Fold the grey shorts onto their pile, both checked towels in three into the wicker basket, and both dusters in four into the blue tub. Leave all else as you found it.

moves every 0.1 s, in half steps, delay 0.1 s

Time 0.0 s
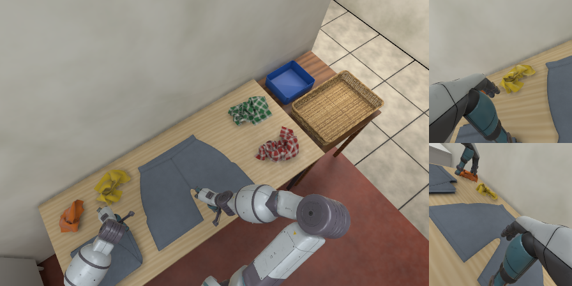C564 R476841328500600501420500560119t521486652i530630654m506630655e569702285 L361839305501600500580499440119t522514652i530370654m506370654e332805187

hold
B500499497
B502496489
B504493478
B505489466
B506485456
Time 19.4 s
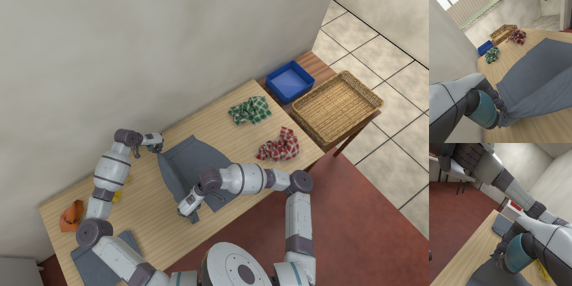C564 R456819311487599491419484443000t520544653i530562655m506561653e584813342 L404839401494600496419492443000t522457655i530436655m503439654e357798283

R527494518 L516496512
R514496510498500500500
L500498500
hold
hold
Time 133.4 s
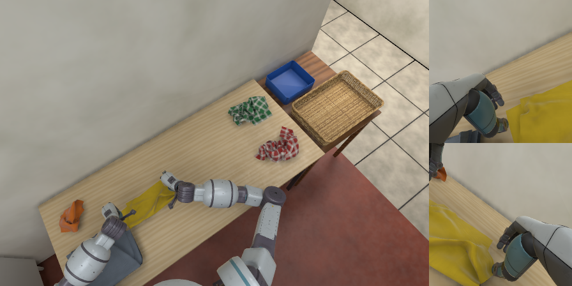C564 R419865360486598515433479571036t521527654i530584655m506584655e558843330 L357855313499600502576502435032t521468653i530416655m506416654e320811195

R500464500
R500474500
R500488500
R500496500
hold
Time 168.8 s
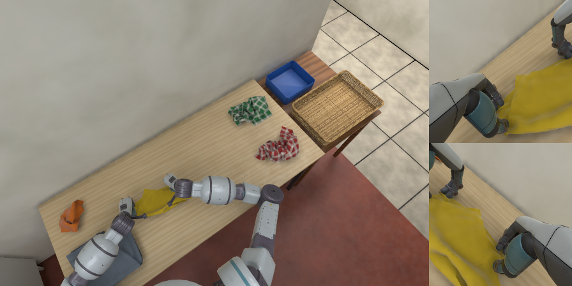C564 R425870356503600501431501572022t521535654i530577655m506579655e555842332 L370871322498600498545499411031t522469653i529415655m506420655e323818201

R500506502t500505500m500496500 Lt500495500i501506500m500505500
Rt500505500i500495500m500496500 Lt500495500i500506500m500505500
Rt500506499i500494499m500495500 Lt500495500i500506500m500505500
Rt500506500i500494500 Lt499495500i500506500m500505500
Rt500506500i500495500m500495500 Lt499495500i500506500m500505500
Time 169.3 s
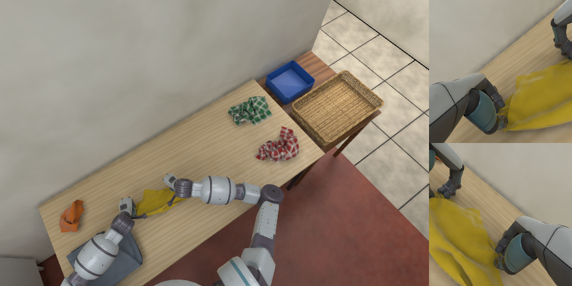C564 R425870356503600501431502572007t521543654i530569655m506571654e555842332 L370871322498600498545499411016t522461653i530423655m506428655e323818201

Rt501506500i500494500m500495500 Lt500495500i500507500m500506500
Rt501508499i500493499m500495500 Lt500494500i500507500m500506500
Rt501503499i500498499m500495500 Lt500494500i500507500m500506500
Ri500500499m500494500 Lt500494499i500508499m500505499
Rt502519494i499488495m500495497 Lt500492499i500502499
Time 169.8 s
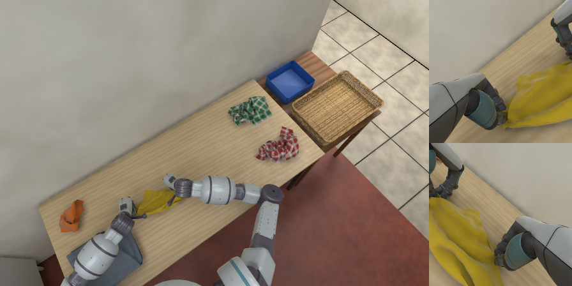C564 R425870356503600501431501572000t521545655i530564655m506565655e555842332 L370870322498600498545499411001t521455654i530432656m506436655e323818201

Rt504533488i499481492m501493495 Lt501489497i500508497m500504498
Rt505543481i498475488m501491493 Lt502476492i499516494m501509496
Lt504464484i498525489m502513493
Lt505461482i498527488m502514493
hold
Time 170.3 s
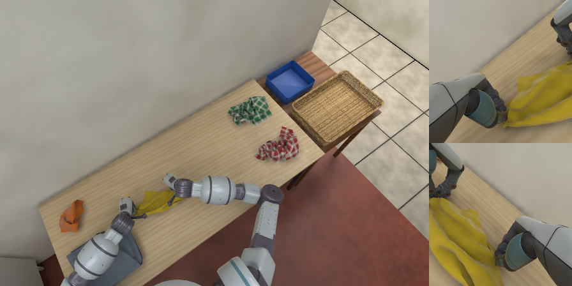C564 R425870356503600501431502572000t519546654i529561654m506561652e555842332 L370870322499600498545499411000t521454654i531436655m507438655e323818201

Lt505461482
hold
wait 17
R498498502500502500500 L500498498
R499488504498504500500 L502488498498496498500
R499472504498506500500 L504472497500494498500e497484509
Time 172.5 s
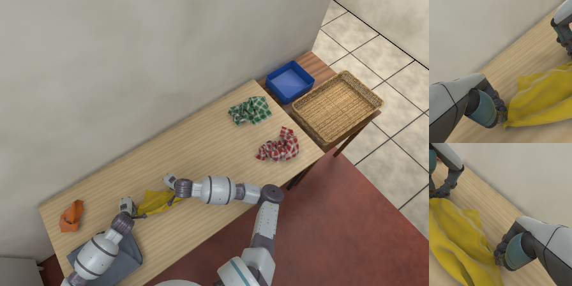C564 R425870356503600501431502573000t519548654i530560654m506561652e554842332 L371870322499600498545498411000t521454654i530436655m511439655e323818201

R499458504498508500500 L506458497500492498500e496478511
R499450504498510498500t508532484 L506448497500490498500
R499446504498510498500e478480517 L506446497498490498500
R499446504498510500500e478478517 L506444497498490498500
R499444506496510501500e478480517 L506444499497490496500
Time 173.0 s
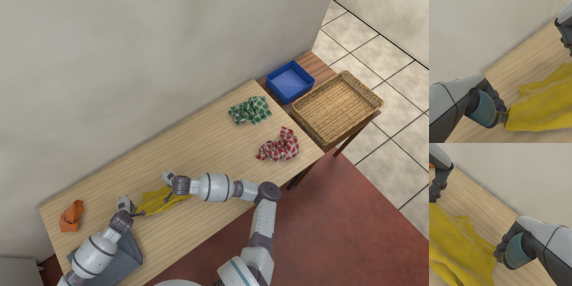C564 R425859357503600498437503577000t518554652i530558654m506562653e550839336 L372859321501600497552497414000t521454654i530436655m511439655e322813203

R501446504496508499500t505510497i499498498m500498500e476482516 L504446499497492496500
R501444506498508498500e476478518 L502444502498492498500
R501446504498504498500t505511496i499496497 L502444502498496498500
R501446504497502496500t504512495i500494497 L505444503496500499500
R501444504495500497500t504510496i500495498m500498499 L505444503495500497500
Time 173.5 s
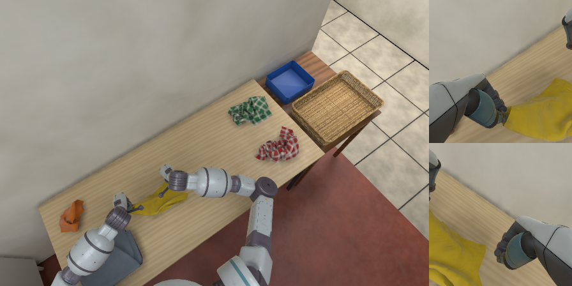C564 R425844358503600495443506582000t518554652i530562654m506563654e545833340 L373845321504600496557494418000t521454654i530436655m511439655e321807208

R501446504t503507497i500497499m499499499 L505444505e498468516
R503446506498500498500t502501499i500501500m499501500 L503446504496500499500
R503446506497500496500t502498500i501502501m499502501 L503444504496500499500
R503446506495500497500i501503501 L505446503495500497500
R503444506e489454520 L503444506
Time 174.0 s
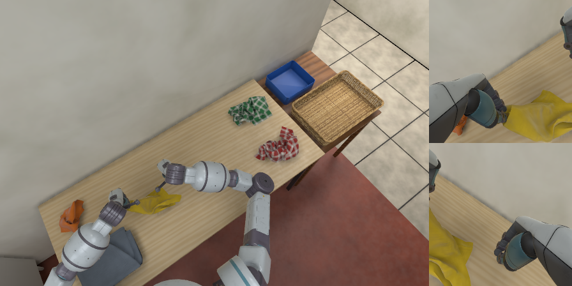C564 R426830359505600493443509582000t518553651i531563654m505564654e540827344 L374830322505600492557490419000t521454654i530436655m511439655e322800213

R503444506497500496500e502436524 L503444506498500498500
R505444505497500496500t501506498i500496498m501498499e506430523 L505442505498500498500
R505446505496500499500t503519493i499487495m501494497e507432519 L505444505495500497500
R505446505496500499500t503523490i499485493m501492496e507434517 L505446505
R505444505496500499500t502514494i498491496m501495498e506432515 L505444505496500499500
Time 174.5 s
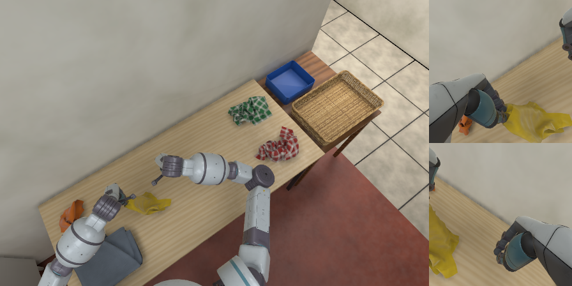C564 R427815361508599490443513581000t519554651i533563654m505564654e539812349 L375815323508599490557487419000t521454654i530436655m511439655e322792218

R505446505t501504498i497498499m501498499e508434513 L503444506496500499500e507462519
R505448505498500498500t500495501i497504502m501500500e507436509 L503448508e502450512
R505454505498500498500t501494502i499504502m500501501e507442507 L505454505498500498500e501442506
R505464503498500498500t501494501i500503501e507454505 L503464504e501456504
R504476501498500498500e507466503 L501474504e503476506
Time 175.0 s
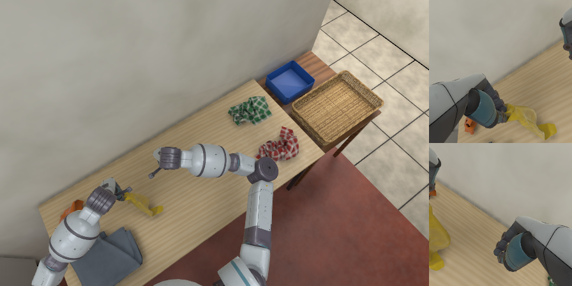C564 R428801362509599487443516581000t518556650i532563654m505565655e541795353 L376801325509599487557484419000t521454654i530436655m511439655e324781222

R502488502e504482501 L501486504500500498500
R500496502t501505499i500497499m500497499
Rt503519493i499488495m501493496
Rt504530486i498480490m501489494
Rt503522490i498485493m501492496
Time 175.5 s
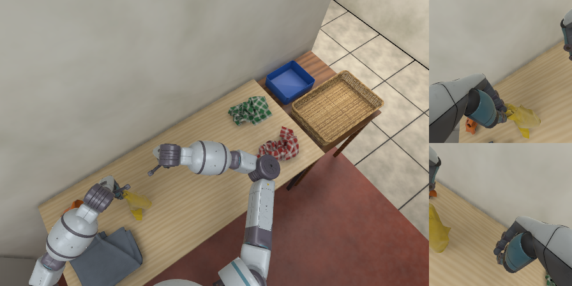C564 R429798362510598486443517581000t519555650i533563654m505564654e542790353 L377797326510598486556483419000t521454654i530436655m511439655e324778223

Rt504514494i502489495m501495497
Rt504506497i505494498m501497498
Rt501497501i499503502m500499500
Rt500492502i499506503m500501501
hold
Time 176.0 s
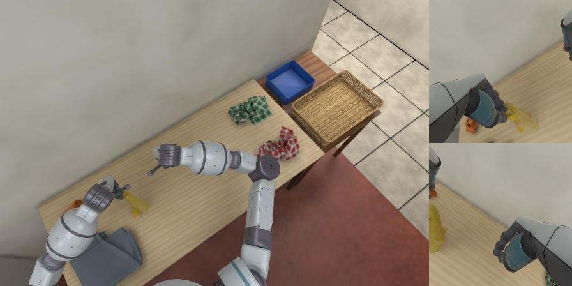C564 R429798362510599486443517581000t518557649i533562654m504565654e542790353 L377797326510599486556483419000t521454654i530436655m511439655e324778223

hold
Rt501505499i499495498m501498499
Rt503520493i498486494m501493496
Rt505531486i498479489m501489494
Rt504525489i497483492m501491495
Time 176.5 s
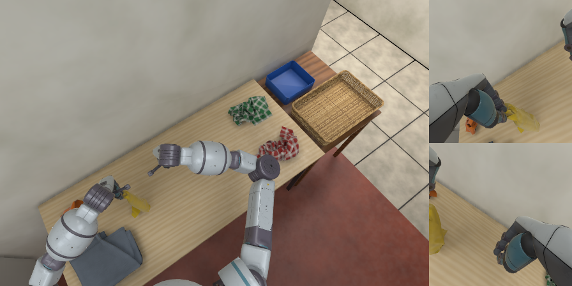C564 R429798362510599486443517581000t519555650i533563654m505564654e542790353 L377797326510599486556483419000t521454654i530436655m511439655e324778223

Rt505516493i502487495m501494497
Rt505509496i503492497m502496498
Rt501497500i497505502m501498499
Rt500491503i499508503m501500500
Rt500490503i500507503m500500501
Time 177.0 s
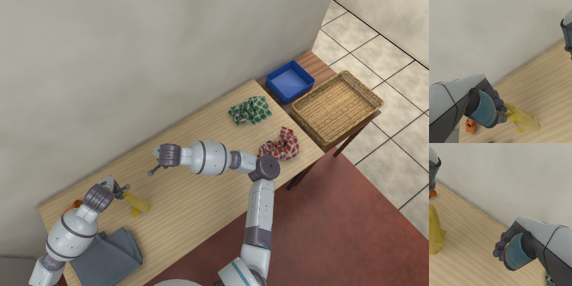C564 R428798362510599486443517581000t519561647i533559653m504565655e542790353 L377797326510599486556483419000t521454654i530436655m511439655e324778223

Rt500490503i501506503
Rt499490502i502506502m500501500
Ri502506502m500501500
Ri501503501
Rt501506499i499496499m500497499
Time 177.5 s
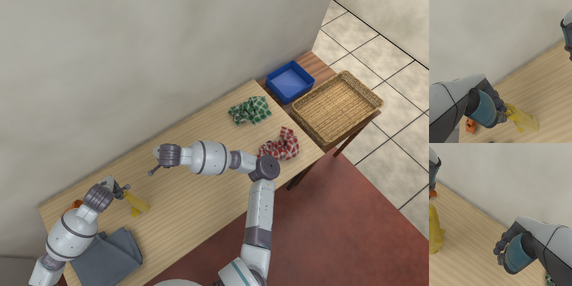C564 R428798362510599486443517581000t517552649i534565656m504566655e542790353 L377797326510599486556483419000t521454654i530436655m511439655e324778223

Rt504520493i498486493m501493496
Rt506531487i497478489m502489494
Rt504524489i497486492m502491495
Rt504514494i501490496m501493497
Rt504507497i503495498m501495498
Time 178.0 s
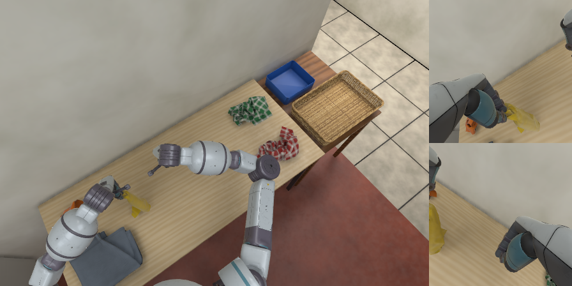C564 R429798362510599486443517581000t516559648i529560653m504566655e542790353 L377797326510599486556483419000t521454654i530436655m511439655e324778223

Rt500498500i498506503m501497499
Rt500491503i499509504m501500500
Rt500490503i500508504
Ri501507503
Rt500491502i503505502m499500500
